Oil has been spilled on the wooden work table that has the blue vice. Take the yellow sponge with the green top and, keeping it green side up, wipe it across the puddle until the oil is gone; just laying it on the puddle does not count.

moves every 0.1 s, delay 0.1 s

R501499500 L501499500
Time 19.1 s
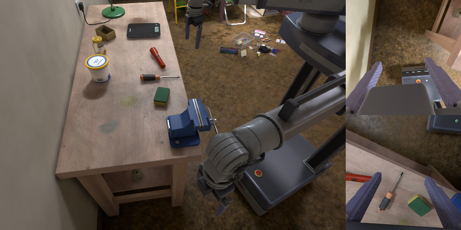C551 R525652484500600500547500412080e550589480 L525652300500600500453500588080e547589312

R498499497498504500500
R495499492496510501500
R490498487492517501500
R487497482489523501500
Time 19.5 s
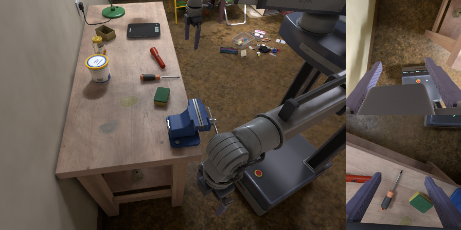C551 R524652482499600497539497408080e549589480 L525652300500600500453500588080e547589312

R484496480487528499500
R483494478485530498500
R483492477484531497500
R483491477484531496500
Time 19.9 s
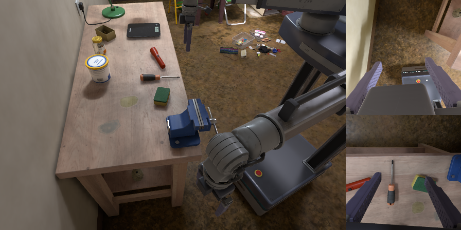C551 R518651474496598479502479402080e545589482 L525652300500600500453500588080e547589312

R482489476484531494500
R482488476483530492500
R483486477483529490500
R483485477483529489500
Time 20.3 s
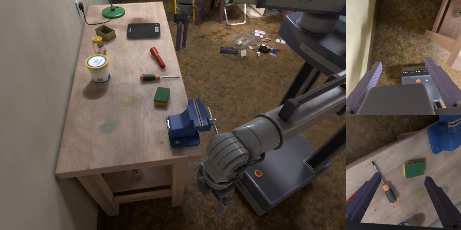C551 R510647465492591460461461417080e541589484 L525652300500600500453500588080e547589312

R483483477483528488500
R482481477482528487500
R482480477482526486500
R482479477482525484500
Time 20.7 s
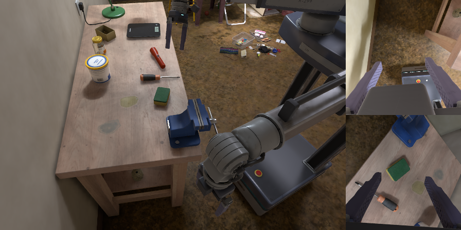C551 R503641456489582443427455449080e536589486 L525652300500600500453500588080e547589312

R483478477481524483500
R483476478481524482500
R484476478481522481500
R484476479482520481500
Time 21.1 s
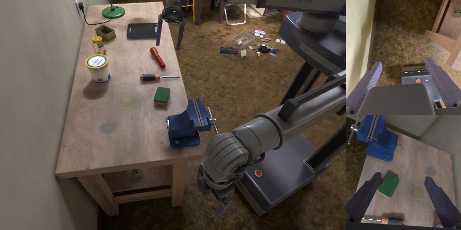C551 R496632447485568429406467488080e531589486 L525652300500600500453500588080e547589312

R486477481483517482500
R487479484485514484500
R490482487488511487500
R493487490491508490500
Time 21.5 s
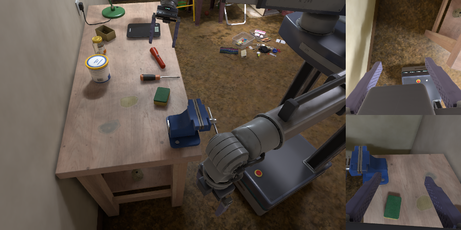C551 R490624439484556419401491514080e526589486 L525652300500600500453500588080e547589312

R497491494494505494500
hold
hold
hold
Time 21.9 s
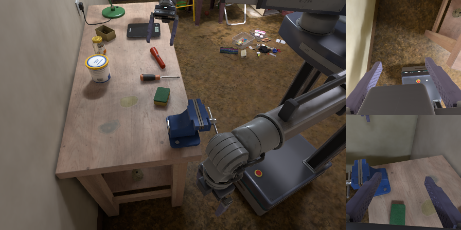C551 R489622437483551416402500520080e524589485 L525652300500600500453500588080e547589312

hold
hold
hold
hold
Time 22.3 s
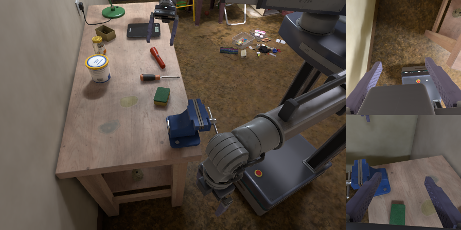C551 R489622437482551416402500520080e525589485 L525652300500600500453500588080e547589312

hold
R501501500 L500502500
R501506500e499507500 L500506500e500507500
R501511500e499512500 L500511500e500512500
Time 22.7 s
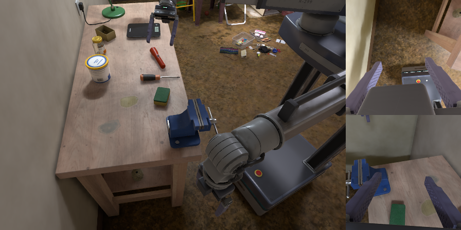C551 R489622437482551416402500520080e525589485 L525653300500600500453500588080e547589312

R501516499e499517500 L501516500e500517500
R501521499e499521500 L501521500e500521500
R501525500e499524499 L501525500e500524500
R501529500e498524499 L501529499e500524500
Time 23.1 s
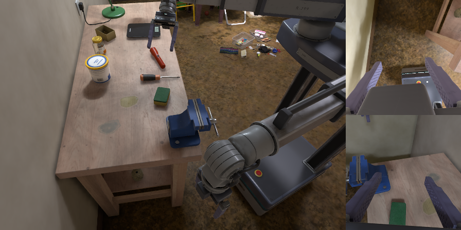C551 R489631437482551416402500520080e525598485 L525661300500600500453500588080e547598312

R501529500e498524498 L501530499e500524500
R501528500e498524499 L501530500e500524500
R500526500e498524500 L500529500e500524500
R500526500e498524499 L500530500e500524500
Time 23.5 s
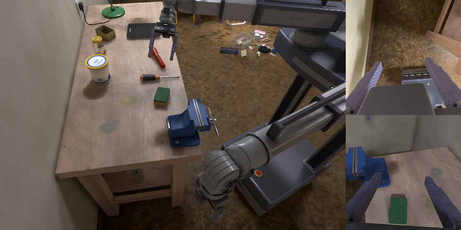C551 R489640437483553417402500520080e525606485 L525670300500600500453500588080e547606312

R501526500e499524499 L501530500e500524500
R501526500e499524500 L501530500e500524500
R501526500e499524500 L501530500e500524500
R501526500e499524500 L500529500e500524500
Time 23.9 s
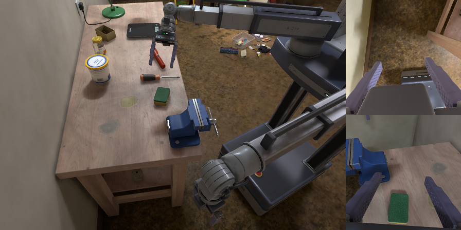C551 R489650437483553417402500520080e525616485 L525680300500600500453500588080e547616312

R501526500e499524500 L500529500e500524500
R501525500e499524500 L501529500e500524500
R500525500e499524500 L501529500e500524500
R500526500e499524499 L501530500e500524500
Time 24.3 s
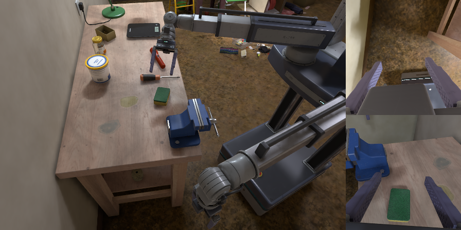C551 R489660437483553417402500520080e525626485 L525690300500600500453500588080e547626312

R501526500e499524500 L500529499e500524500
R501526499e499524499 L500529499e500524500
R501526499e499524499 L501530500e500524500
R500525500e499524500 L501529500e501524500
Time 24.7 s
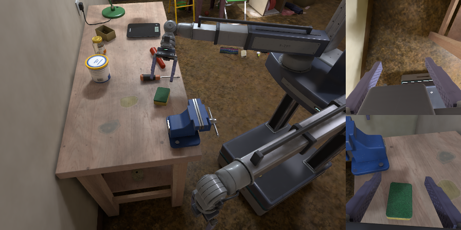C551 R489670437483553417402500520080e525636485 L525700300500600500453500588080e547636312

R501526500e499524500 L501529500e500524500
R501526500e499524500 L500530500e500524500
R501525500e499524500 L501528500e500524500
R500521500e499524502 L501525500e500524500
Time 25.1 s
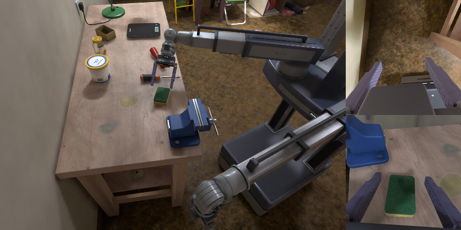C551 R489680437483553417402500520080e525646485 L525710300500600500453500588080e547646312

R500516500e499521502 L501519500e500521500
R501510500e499513501 L500512500e500513500
R501503500
hold
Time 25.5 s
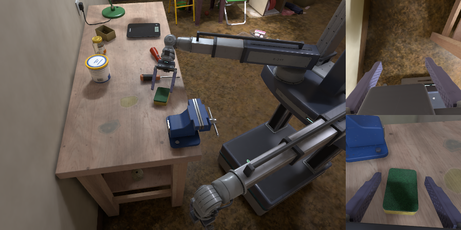C551 R489687437482551416402500520080e525654485 L525717300500600500453500588080e547654312

hold
R500507497504500499500
R500515494508500498500
R500519494511500497500
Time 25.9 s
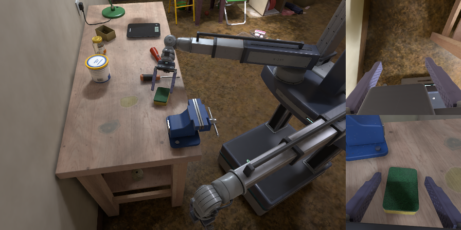C551 R489688437483554418402500520080e524654485 L525717300500600500453500588080e547654312

R500518496511500497470
R500514498509500498500
R500509499506500499500
R501504500
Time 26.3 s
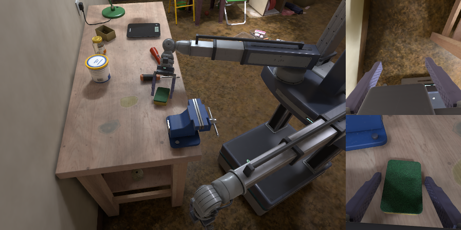C551 R489695435485565425402500520080e523654479 L525717300500600500453500588080e547654312

hold
hold
hold
hold
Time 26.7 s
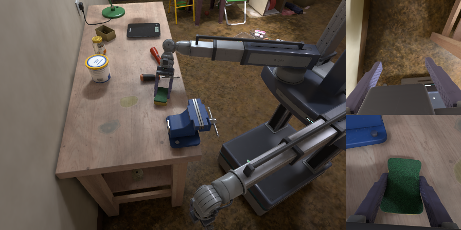C551 R489696435485566426402500520052e523654478 L525717300500600500453500588080e547654312

hold
hold
R492492498496500501500
R482485495492499502500
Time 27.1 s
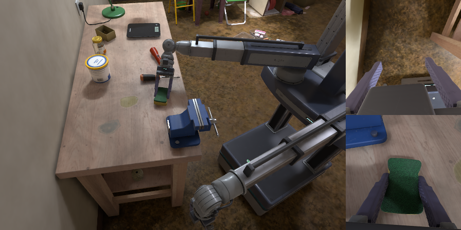C551 R489696435485566426402500520052e523654478 L525717300500600500453500588080e547654312

R471486493492499502497
R465491493
R461498492500500500500
R462505493503501500500
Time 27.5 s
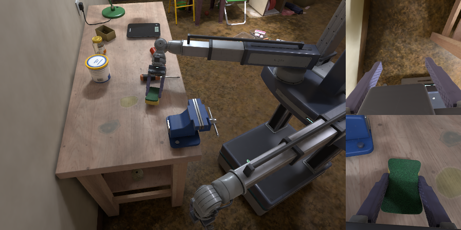C551 R475692432485560421402500519050e509654479 L525717300500600500453500588080e547654312

R470511495507501499500
R482511498507500499500
R493506500
R499501500
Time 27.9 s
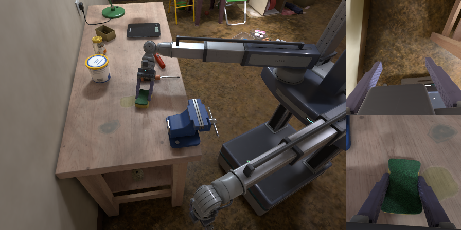C551 R466696431485565426402500519050e501654475 L525717300500600500453500588080e547654312

hold
R500499500500500500500
R498501500502500500500
R497503500
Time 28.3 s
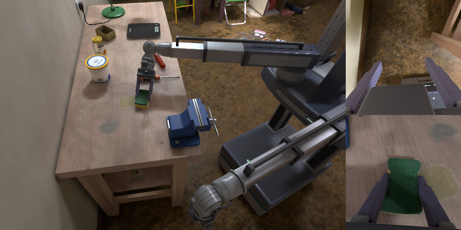C551 R466696431485566426402500519050e500654475 L525717300500600500453500588080e547654312

R498502499502501500500
hold
hold
R492500498
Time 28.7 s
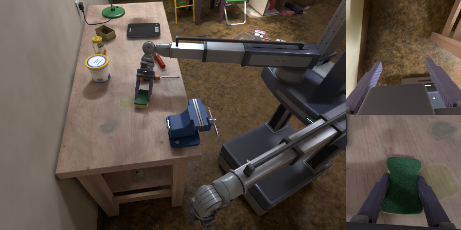C551 R465696431485567428402500520050e500654474 L525717300500600500453500588080e547654312

R483500497
R473500495
R466500494
R460500494501500500500
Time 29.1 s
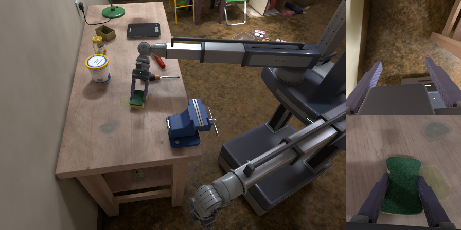C551 R457697429485567428402500520050e491654473 L525717300500600500453500588080e547654312

R457500495
R458500496
R462499498500500500500
R468499501
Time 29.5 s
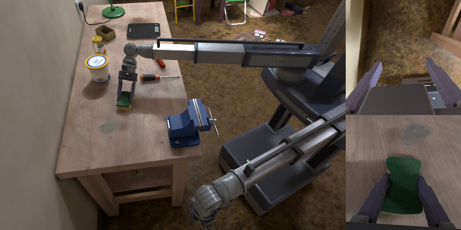C551 R443697428486568428402500520050e478654472 L525717300500600500453500588080e547654312

R477499504
R492499508
R507499510
R520499510
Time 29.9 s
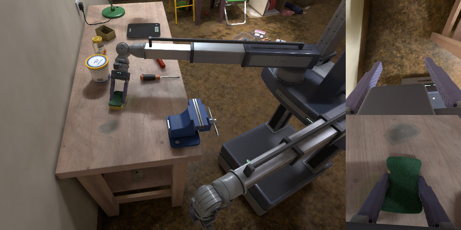C551 R436697430486567428402501520050e470654473 L525717300500600500453500588080e547654312

R530500508
R537499506
R540499505
R540499504
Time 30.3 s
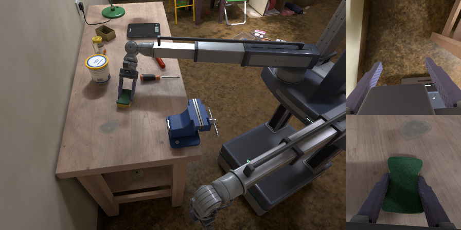C551 R447697432485567428402500520050e479654475 L525717300500600500453500588080e547654312

R537500502
R531500498
R522499495
R508499492
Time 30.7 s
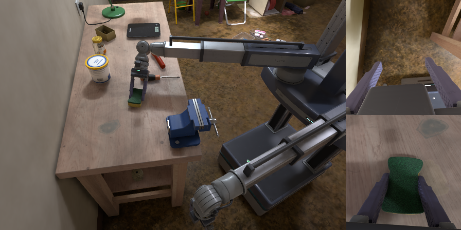C551 R459697432485568428402500520050e493654476 L525717300500600500453500588080e547654312

R494499490
R481500490
R472500492
R465499494
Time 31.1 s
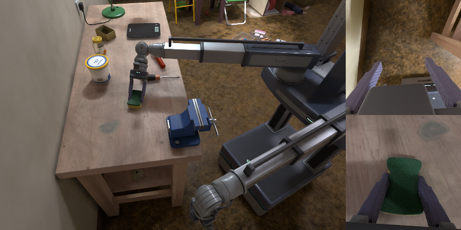C551 R456697429486568428402500520050e491654473 L525717300500600500453500588080e547654312

R461499495
R462499496
R465499498
R471499501
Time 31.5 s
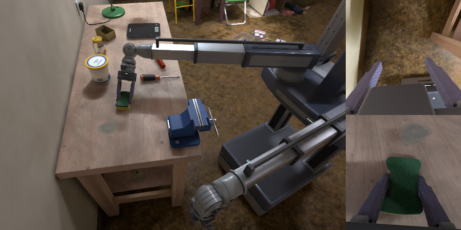C551 R442697428486568428402501520050e477654472 L525717300500600500453500588080e547654312

R479499504
R493499508
R507499510
R520499509
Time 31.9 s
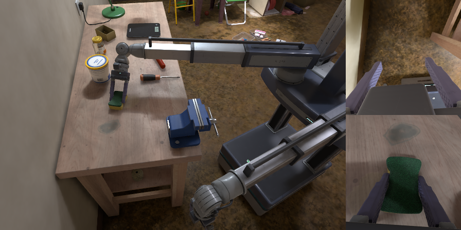C551 R436697429486567428402501520050e469654473 L525717300500600500453500588080e547654312

R530500508
R537499507
R541499506
R543499505
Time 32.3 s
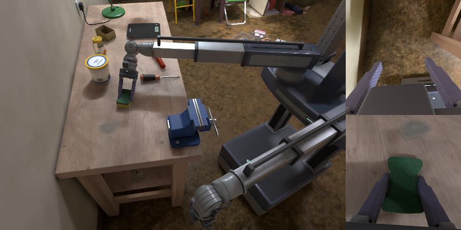C551 R447697432485567428402500520050e479654475 L525717300500600500453500588080e547654312

R543499504
R541500503
R537500502
R529499501
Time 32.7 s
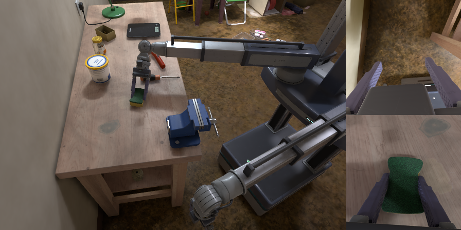C551 R462697434485568428402500520050e495654477 L525717300500600500453500588080e547654312

R522499501
R513499500
hold
R503500500
